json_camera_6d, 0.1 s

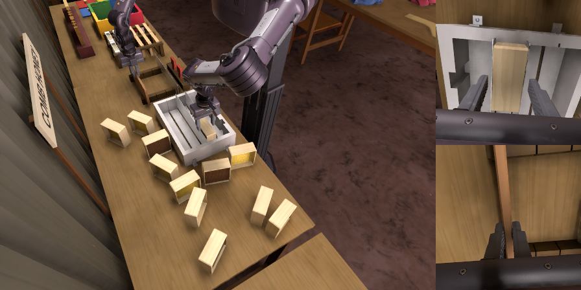R -429 -371 1318, 0 62 78, 87 -38 30, 11. L -51 -85 1065, -1 63 78, -88 37 -31, 57. Base. Camera 908, 1 -62 -78
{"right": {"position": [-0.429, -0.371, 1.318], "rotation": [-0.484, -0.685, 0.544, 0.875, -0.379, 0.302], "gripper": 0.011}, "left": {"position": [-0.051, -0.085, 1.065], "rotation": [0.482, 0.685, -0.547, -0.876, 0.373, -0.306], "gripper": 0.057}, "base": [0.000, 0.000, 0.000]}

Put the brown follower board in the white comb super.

{"right": {"position": [-0.429, -0.394, 1.288], "rotation": [-0.484, -0.684, 0.545, 0.875, -0.378, 0.303], "gripper": 0.000}, "left": {"position": [-0.045, -0.094, 1.042], "rotation": [0.460, 0.693, -0.555, -0.888, 0.357, -0.290], "gripper": 0.065}, "base": [0.000, 0.000, 0.000]}
